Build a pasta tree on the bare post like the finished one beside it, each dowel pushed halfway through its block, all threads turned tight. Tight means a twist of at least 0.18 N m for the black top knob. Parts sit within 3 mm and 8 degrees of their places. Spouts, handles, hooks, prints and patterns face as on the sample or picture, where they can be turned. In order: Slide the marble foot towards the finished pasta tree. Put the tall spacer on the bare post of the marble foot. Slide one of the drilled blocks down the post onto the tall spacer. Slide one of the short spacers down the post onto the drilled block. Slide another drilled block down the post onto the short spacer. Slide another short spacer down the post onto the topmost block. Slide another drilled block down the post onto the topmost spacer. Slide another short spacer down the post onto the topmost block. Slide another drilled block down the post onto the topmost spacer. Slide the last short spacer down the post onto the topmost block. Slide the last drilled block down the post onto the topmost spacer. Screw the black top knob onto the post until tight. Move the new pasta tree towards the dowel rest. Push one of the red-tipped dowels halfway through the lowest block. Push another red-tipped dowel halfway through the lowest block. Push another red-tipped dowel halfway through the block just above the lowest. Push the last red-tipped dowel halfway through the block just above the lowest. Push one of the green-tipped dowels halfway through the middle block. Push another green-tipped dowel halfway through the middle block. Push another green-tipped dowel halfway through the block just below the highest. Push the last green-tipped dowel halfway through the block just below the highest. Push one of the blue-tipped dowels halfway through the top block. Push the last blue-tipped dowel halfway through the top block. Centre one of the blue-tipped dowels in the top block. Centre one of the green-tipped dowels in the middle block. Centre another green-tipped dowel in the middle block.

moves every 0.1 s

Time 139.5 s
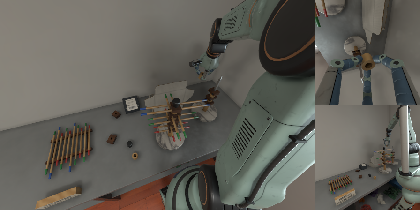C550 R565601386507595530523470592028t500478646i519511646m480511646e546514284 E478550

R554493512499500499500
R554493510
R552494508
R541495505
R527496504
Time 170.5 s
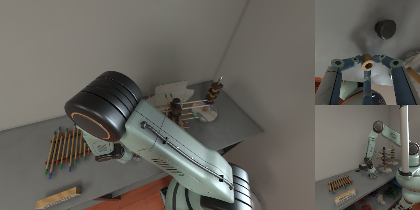C550 R465684304532593520579462548028t500478646i520511646m480511646e477546285 E478550

R504460498
R506452498500498500500
R507448498500498500500
R508447499499498500500
R508447500499497500500
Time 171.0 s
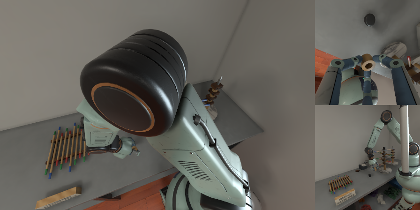C550 R469657303530593520577464552028t500478646i520511646m480511646e495528279 E478550

R509448502499497500500
R510448503499498500500
R511448505500498500500
R512449506500497499500t500507497i489496496m510494496
R513450509499497499500
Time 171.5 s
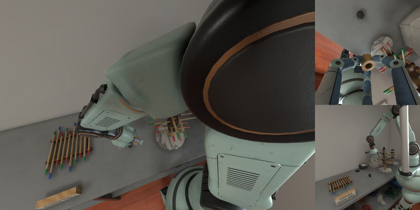C550 R475628305528594521575465557028t500478646i519511646m480511646e519515272 E478550

R515450512499497500500
R517452515500496500500
R519454517500496500500
R520457521500497500500
R523460526500497500500
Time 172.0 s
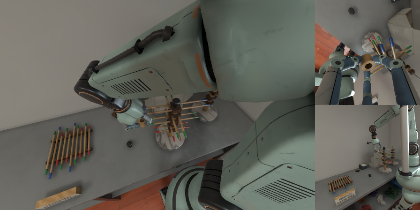C550 R485603315525594521571467562028t500479646i519511646m480510646e539510266 E478550

R526465530500496499500
R528470533500496499500
R530476536500496500500
R533483538500496500500
R536488539500497500500
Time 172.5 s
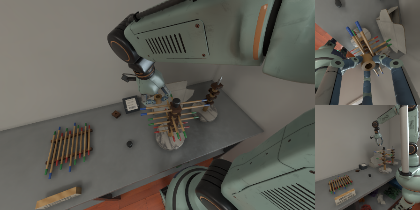C550 R501589334523595521567469567028t500479646i519511646m480510646e546510260 E478550

R537492538501497500500
R540495536501497499500i491496496m512495495
R542497533501498499500
R544499530501498500500
R546501528
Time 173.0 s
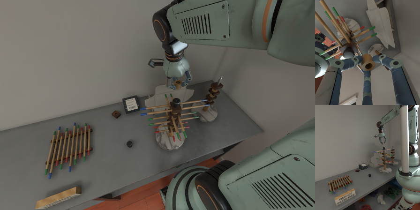C550 R524587352521595522564469570028t500479646i519511646m480511646e545510260 E478550

R548503525501498499500
R549504524500498499500
R549505523500498499500
R549506523501497499500
R549507524501497500500
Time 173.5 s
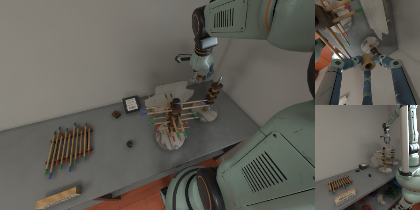C550 R550589364520595523561469573028t500479646i519511646m480511646e543510264 E478550

R548507525500496500500
R548508526500496500500
R547508527500495499500
R546508529500495499500
R545509529500495500500
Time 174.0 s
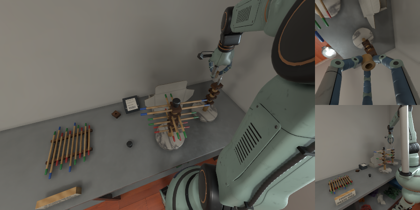C550 R576593379517596523554471579028t500479646i519511646m480511646e546512279 E478550

R544510530501494500500
R541510529501493500500
R532508523500494500500
R520505515500496500500
R510503508
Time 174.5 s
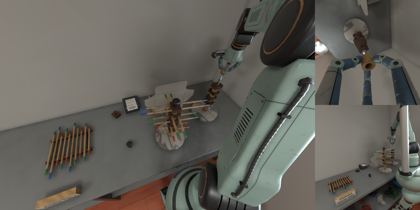C550 R592597390514596525547472584028t500479646i519511646m480511646e554518294 E478550

R504501503
R501500501501500499500
hold
hold
hold
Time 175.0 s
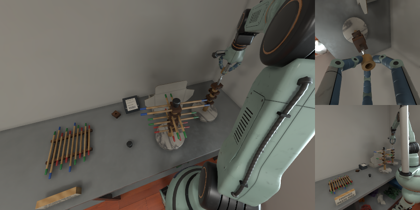C550 R593597391514596525546471584028t500479646i519511646m480511646e555518295 E478550

hold
R500504500i491494495m511494495
R499511500501500501500
R499515500
R500516499
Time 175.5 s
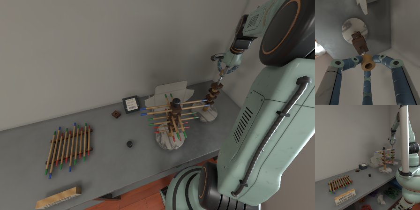C550 R593602391514596526547470583028t500479646i519511646m480511646e555518296 E478550

R500515499
R500515500
R500516500
R500518500
R500519500
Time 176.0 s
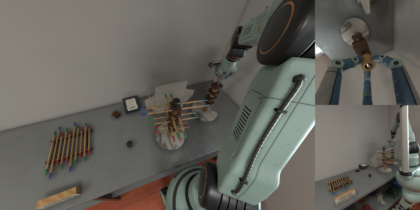C550 R593611391514596526547471583028t500479646i519510645m480511646e556520298 E478550

R500521500
R500518500
R500514500
R499508500
R500503500
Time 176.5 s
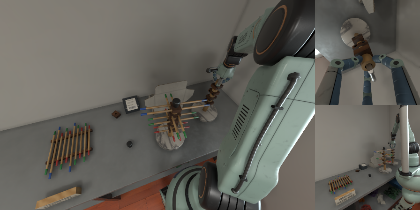C550 R593618391514596526546470583028t500479646i520511646m480511646e557521301 E478550

hold
hold
hold
Rt500503499i495498498m506497498
Rt500499500i499500500m501500500
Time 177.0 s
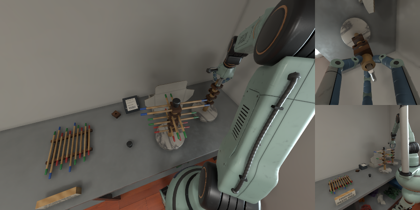C550 R593618391514596526546470583029t500478646i520511646m480511646e557521301 E478550

Rt500498500i502501500m498501500
Rt500497500i502501500m497501500
hold
Ri501501500
Rt500498500m499501500
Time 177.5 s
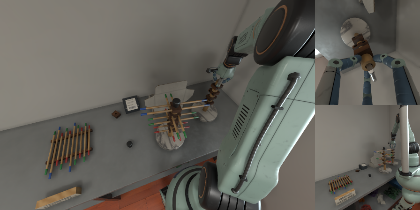C550 R593618391514596526546470583035t500475646i522512646m477512646e557521301 E478550

Ri501501500
Ri501501501m499501500
Rt500499501
hold
R499496499t500496500i503502500m497502500
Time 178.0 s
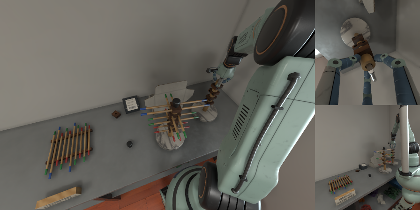C550 R593618391513596526546471584038t500473647i524513647m476513647e557521301 E478550

R498489498t500496500
R496483495i503502500
R494480489m499501500
R489480483
R484481478499499500500
